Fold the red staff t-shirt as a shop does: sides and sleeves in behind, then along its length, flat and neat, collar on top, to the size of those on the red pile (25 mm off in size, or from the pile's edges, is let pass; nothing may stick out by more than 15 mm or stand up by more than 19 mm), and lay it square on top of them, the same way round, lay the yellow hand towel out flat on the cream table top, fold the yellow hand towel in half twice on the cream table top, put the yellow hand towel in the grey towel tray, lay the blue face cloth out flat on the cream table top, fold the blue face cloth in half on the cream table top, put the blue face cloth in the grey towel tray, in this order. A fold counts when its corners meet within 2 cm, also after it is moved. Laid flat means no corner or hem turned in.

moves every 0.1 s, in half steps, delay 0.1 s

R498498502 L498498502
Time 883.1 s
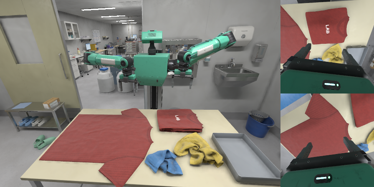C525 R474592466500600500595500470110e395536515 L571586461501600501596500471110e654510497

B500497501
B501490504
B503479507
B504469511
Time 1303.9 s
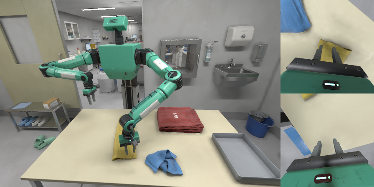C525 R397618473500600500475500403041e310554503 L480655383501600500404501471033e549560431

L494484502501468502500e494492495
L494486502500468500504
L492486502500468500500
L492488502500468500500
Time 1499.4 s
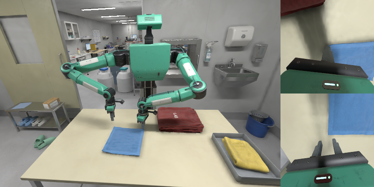C525 R440643452500600500503500400036e362553487 L501661443500600500459500409000e589579436

L508512504
L506506504
hold
hold
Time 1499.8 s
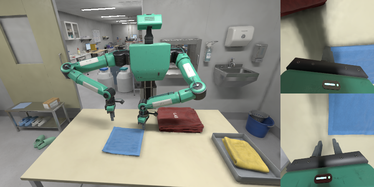C525 R440643452500600500503500400036e362553487 L502664444499600500459500409000e590581436

hold
L502500502
L502502502
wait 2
L502502502
hold
L502502502
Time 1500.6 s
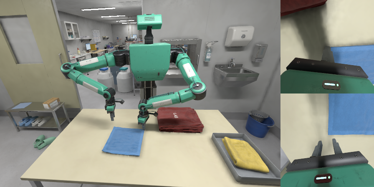C525 R440643452500600500503500400036e362553487 L501664444499600500459499409000e590581436

hold
L502504502
hold
L502502502
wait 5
L502504502
hold
hold
L502490502
L500476500500498498510
L500458498500496498508
L498444494502494500518
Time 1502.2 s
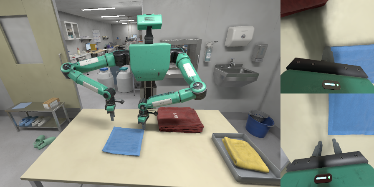C525 R440643452500600500503500400036e362553487 L501662443500600500460500409000e590580436

L499444480502488500500
L499452464500486500528
L498462452500488500500
L498470446500488500508
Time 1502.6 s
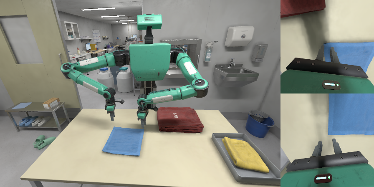C525 R440643452500600500503500400036e362553487 L501651439500600500467500406028e591574434

L496474446500490500500
L498480448500490500504
L498484456498492500500e492484494
L499490468498496500500e492484494
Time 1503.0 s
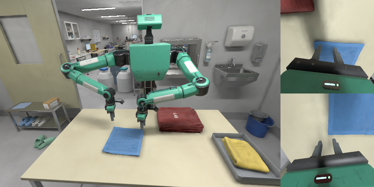C525 R440643452500600500503500400036e362553487 L500645425501600501476501403040e590570432

L501494484e496494498
hold
hold
hold
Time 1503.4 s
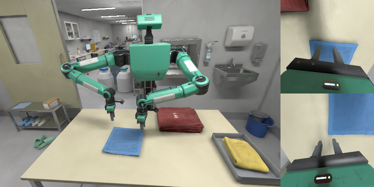C525 R440643452500600500503500400036e362553487 L500644422501600500476500403040e590569432

R502498494 L500498498
R501498484 L498500492500498500500
R497498470500502500500 L495500480
R496500456502504500500 L493502472502498500500
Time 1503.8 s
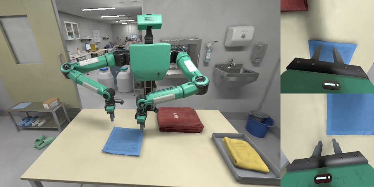C525 R440643448500600500502500400036e363553485 L499645419501600500477500403040e588569432

R496502442502504500500 L489502464502498500500
R495502432502506500500 L488504457502496500500
R493504430502506500500 L488506453502496500500
R493506430502506500500 L488506455502496500500
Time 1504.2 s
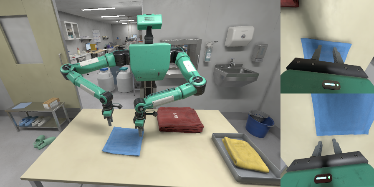C525 R438644434500600503498503400036e366554479 L496646410501600503480503402040e583570432

R493506428502506500500e524502457 L488506455502496500500
R495508430502508502500 L488508455502496500500
R495510430502508502500 L490510456502496500500
R495512430502508500500 L490512460500496500497
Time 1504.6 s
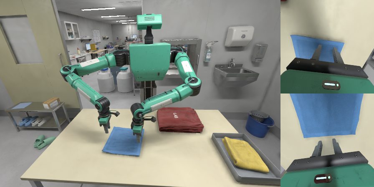C525 R437646420500600505493505400036e370554472 L493648401501600505482505402040e578571432

R495514430504508500500 L490514460500494500500
R495518432504508500500 L489516462502494500500
R497522434500506500500 L491520466
R496528438 L493524470
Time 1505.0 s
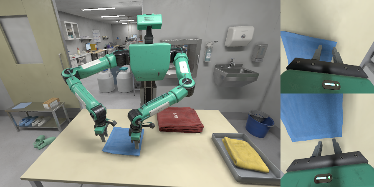C525 R435650404501600508487508401036e376558463 L491652391501600507486507401037e569572433

R498530448 L495524476
R499530462 L497522482
R501522478 L498516490
R500512488 L500508498
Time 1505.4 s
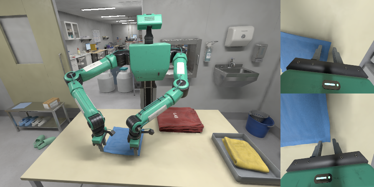C525 R434657393501600507487507401036e383562457 L489657386501600507486507401037e561575435

R502504496500500500500 L502502502
R502500500
L502498502
hold
